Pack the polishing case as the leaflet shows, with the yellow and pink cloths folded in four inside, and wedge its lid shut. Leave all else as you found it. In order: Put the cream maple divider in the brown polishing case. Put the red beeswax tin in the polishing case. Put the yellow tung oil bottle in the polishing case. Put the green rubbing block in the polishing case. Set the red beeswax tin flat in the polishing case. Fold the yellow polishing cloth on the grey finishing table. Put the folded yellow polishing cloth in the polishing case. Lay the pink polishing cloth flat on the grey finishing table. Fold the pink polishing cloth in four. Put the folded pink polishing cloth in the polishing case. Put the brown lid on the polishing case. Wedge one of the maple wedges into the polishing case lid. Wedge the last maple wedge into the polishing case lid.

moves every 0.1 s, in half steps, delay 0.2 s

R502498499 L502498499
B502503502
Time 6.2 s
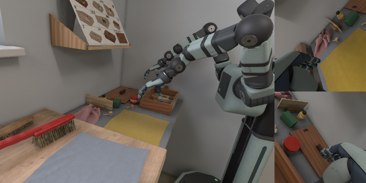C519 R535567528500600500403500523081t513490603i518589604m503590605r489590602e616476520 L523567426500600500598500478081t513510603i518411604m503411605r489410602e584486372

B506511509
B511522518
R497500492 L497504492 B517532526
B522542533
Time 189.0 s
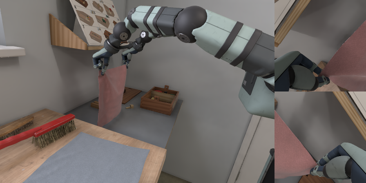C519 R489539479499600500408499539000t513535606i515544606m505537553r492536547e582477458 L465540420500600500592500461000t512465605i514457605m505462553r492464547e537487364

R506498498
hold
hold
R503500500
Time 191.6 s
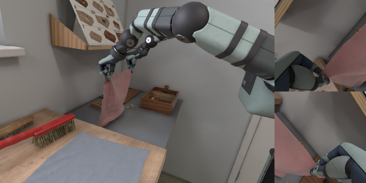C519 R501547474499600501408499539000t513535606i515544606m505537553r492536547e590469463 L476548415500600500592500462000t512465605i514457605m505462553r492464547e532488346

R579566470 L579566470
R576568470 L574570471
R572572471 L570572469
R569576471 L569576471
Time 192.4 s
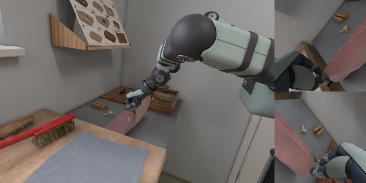C519 R531577461500600500408500539000t513535606i515544606m505537553r492536547e590473468 L507578402500600500592500461000t511465605i514457605m505462553r492464547e528500334

R554574478 L552574479
R551570480 L549570481
R545568482 L543568484
R537564486 L537564486
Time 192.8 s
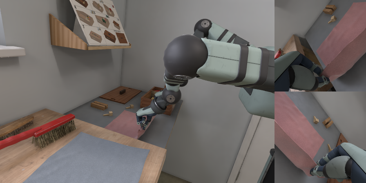C519 R543593456500600500408500539000t513535606i515544606m505537553r492536547e583483468 L518594397500600500592500461000t511465605i514457605m505462553r492464547e527510335

R527556489 L527556489
R519546492 L519546492e501540494
R512526496 L510526497e501526494
Le500510497
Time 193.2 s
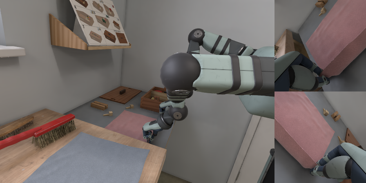C519 R549606454500600500408500539000t513535606i515544606m505537553r492536547e579495467 L525607395500600500592500461000t511465605i514457605m505462553r492464547e527518336

R502500499
hold
hold
L502498499
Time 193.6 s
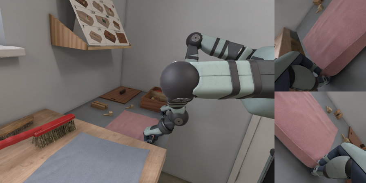C519 R550608453500600500408500539000t513535606i515544606m505537553r492536547e578496467 L526610394500600500592500461000t511465605i514457605m505462553r492464547e528520336

hold
R499498498
hold
hold
hold
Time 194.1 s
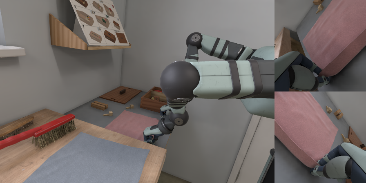C519 R550608453500600500408500539000t513535606i515544606m505537553r492536547e578496467 L526610394500600500592500461000t511465605i514457605m505462553r492464547e528520336

R509498498 L510498497t503485494
R516496495t501513496i501490496m500500502r500499502 L516498495t502492496i501509496m500500502r500501502
R519496492t500497499i499503499m500500505r500499504 L519498492t502504499i500496499m500500505r500501504
R518498491t500487499i498513500r500498508 L518498493t501513500i499487500m500502507r500502508
R519498492t500485498i498514499m500500505 L519498492t502514500i499485500m500501504
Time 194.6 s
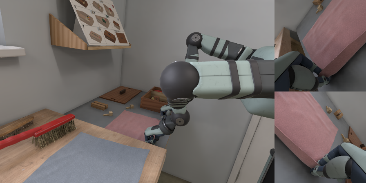C519 R552608453500600500408500539000t513535606i514545606m505537554r492536548e578496466 L527609394500600500592500461000t511465604i514457605m505462554r492464547e528520336

R519498492i499513499 L518498493t501513500i499487500m500500502
R519498492t500494499i500505499r500500502 L518496493t500506500i499494500m500500502r500500502
R518498493t500498500i500501500m500500502 L518496493t500501500i500499500m500500502
R518498493 L519498492m500500502
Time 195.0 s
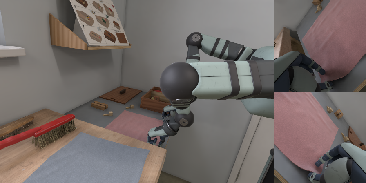C519 R555608451500600500408500539014t513521604i513558605m506537559r492534555e577496465 L531609392500600500592500461014t513479604i513442605m505463559r492466555e528520337

R517498492 L519498492i500501500m500500502
R511498494i500499500m500500501
Rm500500501
L503498500
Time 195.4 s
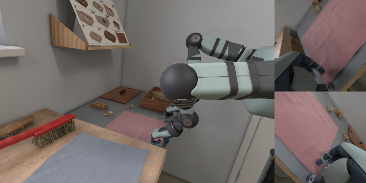C519 R558608450500600500408500539015t513520604i513559605m506537561r492534555e577497465 L534609391500600500592500461014t513479604i513442605m505464561r492466555e528521338

R503498500
hold
hold
hold
L504498502
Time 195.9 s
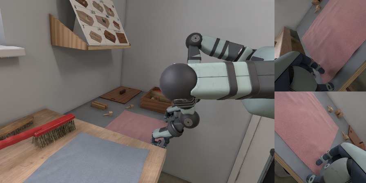C519 R559607450500600500408500539014t513520604i513558605m506537562r492534555e577497465 L534609391500600500592500461014t513479604i513442605m505464562r492466555e528521338

L502498503
hold
hold
hold
R502468499t500496500i500504500 L502468499t500505500i500496500
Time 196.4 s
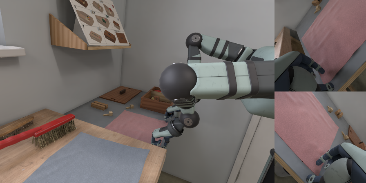C519 R559607450500600500408500539014t513520604i513558605m506537562r492534555e577497465 L534609391500600500592500461014t513479604i513442605m505464562r492466555e528521338

R496440501t500492500i500508500e519444508 L497440502t500508500i500492500e496450511
R464436513t500491500i500509500e532438521 L470436514t500509500i500491500e496432498
R432452526500498500500e534452529 L439450526500498500500e499446483
R406478536500496500500e521482527 L412476537500496500500e501478479
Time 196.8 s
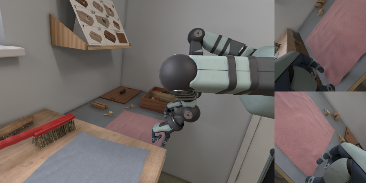C519 R557600450500600500408500539022t513516604i513563605m506537562r492534555e579491465 L533601392500600500592500461021t513484604i513437605m505464562r492466555e527516339

R394502541e505510519 L398500543
R394520541500496500500 L399518540500498500500
R405526538500496500500 L408524535501496502500
R430526528 L433526528
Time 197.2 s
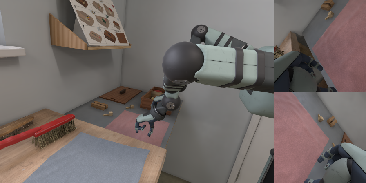C519 R537597458500600500407500537028t513511604i513567605m506537562r492534555e583486470 L514598400500600500593500463028t513488604i513432605m505464562r492466555e527510337

R457524516 L458526518
R481516508 L481516508
hold
R502498499
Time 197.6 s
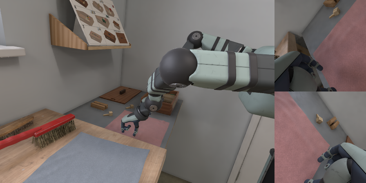C519 R523603464500600500407500536028t513511604i513567605m506537562r492534555e580495469 L500604405500600500593500464028t513488604i513432605m505464562r492466555e527513341

R502498499
R500502500 L503502500
R500518503500498500500 L506518501
R498532504500498503500 L508532501
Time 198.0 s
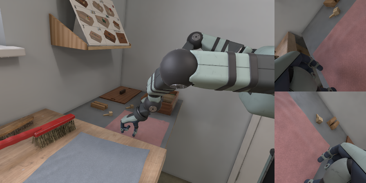C519 R522603464500600500407500536028t513511604i513567605m506537562r492534555e579495469 L500604405500600500593500464028t513488604i513432605m505464562r492466555e527514341

R498532501 L508532501
R501522502 L506522501500500497500
R503516500 L503516500
R502512499 L503514498500500500500
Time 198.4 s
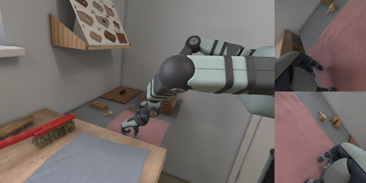C519 R522609464499600500406499535028t513511604i513567605m506537562r492534555e578501469 L501610405501600500593500464028t513488604i513432605m505464562r492466555e528517343

R504512499 L502508499
R503512500
Lt500501500
Rt501501501
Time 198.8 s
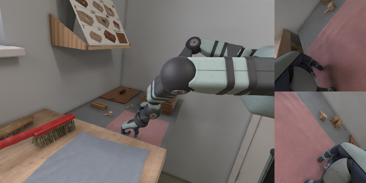C519 R521609464499600500407499536029t512511604i513567605m506537562r492534555e578502469 L501611405500600500593500464028t513488604i513432605m505464562r492466555e528518343

Lt500501500
R504512499500500497500
Lt499501501
Rt502502500
Li499500501
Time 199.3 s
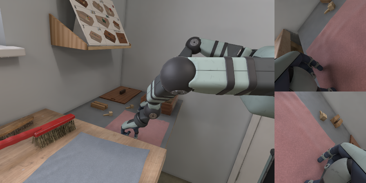C519 R521609464500600500407500536029t512510605i513567605m506537562r492534555e578501469 L501611405500600500593500464028t513489604i513433605m505464562r492466555e528518343

Ri500502501
hold
Rt501503500i500499500 Lt500499500i500502500
Rt501505500i500495500 Lt500496500i500505500
Ri500495500 Lt501495500i501507500
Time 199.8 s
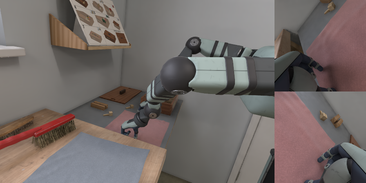C519 R521609464499600500407499536029t512511604i512567606m506537562r492534555e578502469 L501611406500600500593500464028t512489605i512433606m505464562r492466555e528518343

hold
Rt501505500i501494500 Li500508499
Lt500495499i500508499
Ri501494500 Lt500495499
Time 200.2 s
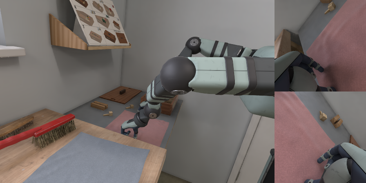C519 R521609464499600500407499536027t512512605i512565606m506537562r492534555e578502469 L501611405500600500593500464023t512486605i513438606m505464562r492466555e528518343

Rt500505500i500494500 Lt500495500i500505500
Ri500494500 Lt500496500i500505500
R507514499i500493500 Lt500496500
Rt501505500i501492500 Lt500495500i501506500
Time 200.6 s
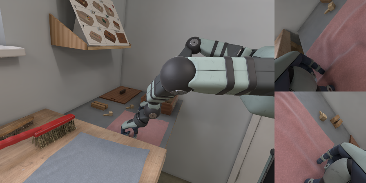C519 R521609464499600500407499536023t512514605i512562606m506537562r492534555e578501469 L501611405500600500593500464017t512483605i512444605m505464562r492466555e528518343

Rt501505500i501492499 Lt500495500i501506500
Rt501505500i501496499 Lt500495500i501506500
Rt500505500 Lt500495500i501506500
Rt500505500 Lt500495500i500506500
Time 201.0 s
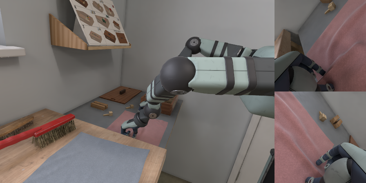C519 R521609464498600500407498536019t512516605i512558606m506537562r492534555e578502469 L501611405500600500593500465011t512480605i513448606m505464562r492466555e528518343

Rt501505500 Lt500495500i500507500
Rt501505500 Lt500494500i501507499
Rt501503500 Lt500494500i501508498
Rt501507499i501495499 Lt500494500i501507498
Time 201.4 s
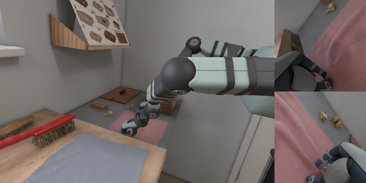C519 R521609464500600500407500536016t512519605i513557605m506537562r492534555e578501469 L501611405500600501593500464002t512474605i514455606m505464562r492466555e528518343

Rt501512497i501489497m500500498r500500498 Lt500494500
Rt502516496i502486496m500500497 Lt501494498i501506498
Rr500500497 Lt501488496i502512495m500500498r500500498
R500506503m500500497 L499504498t502483494i503517493m500500497
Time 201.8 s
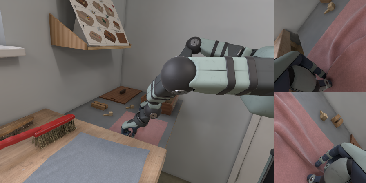C519 R522610464500600500407500536003t512527603i514548603m506537560r492534554e578502469 L502611405501600500593500464000t512472605i514457605m505464562r492466555e528518343

R495476504t501505499i500497499r500500498 L493476501r500500497e498492491
R488444507i500496499m500500497r500500498 L484442502m500500497
R481414508t500505499r500500498 L479412506t502482494i503515493m500500497r500500498
R479402509t501506499i501495499m500500497r500500498 L478400507r500500498
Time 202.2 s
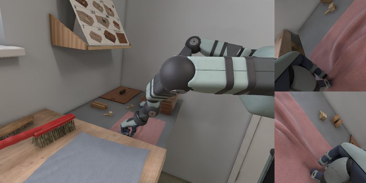C519 R520607465500600500407500536000t513532602i514545602m506537558r492534552e578500469 L500608406501600500593499464000t512472605i515460605m505464559r492466553e528517343

R473400511t501507498i501494498r500500498 L472400510m500500497r500500498
R464404513i501493498m500500498r500500498 L466404512r500500498
R463412514t501508498m500500498r500501498 L466412512m500500498r500500498e505460506
R476430509m500501498 L476428509m500500498r500499498e505470503
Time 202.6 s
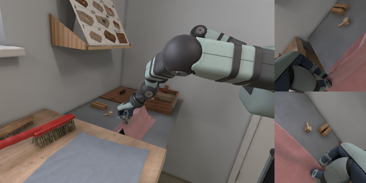C519 R515587467500600500406500535000t513533602i514545603m506537555r492534549e582487469 L494588408501600500594500465000t512472605i514459605m505464556r492466551e527506341

R516474495i501492497 L515474493t502482494m500499498r500499498e501490494
R555520479t501509497r500501499 L555522479
R573546473i501491497 L574550471r500499499
R577554472e500518516 L576554470m500499499r500499499
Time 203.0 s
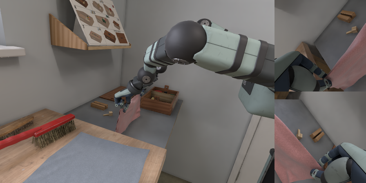C519 R514577468500600500406500535000t513533603i514545603m506538553r492535548e586479468 L493578408501600500594499465000t512471605i514459605m505463554r492465548e528499340

R574558474 L573556473
R570560475499500498500t502510496i502490496 L570560475
R567562475 L565562476
R564560474 L564562477e496542508
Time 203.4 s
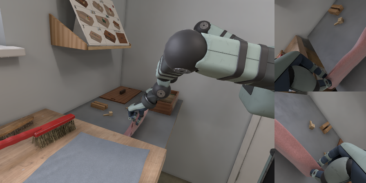C519 R531590461500600500406500535000t513532603i514545604m506538552r492536547e585482471 L510591401500600500594500465000t512471605i514459605m505462552r492464547e527505337

R557560478t501511496 L556560481e498548507
R547558483 L547558483
R537554486 L537554486
R531546488 L531546488
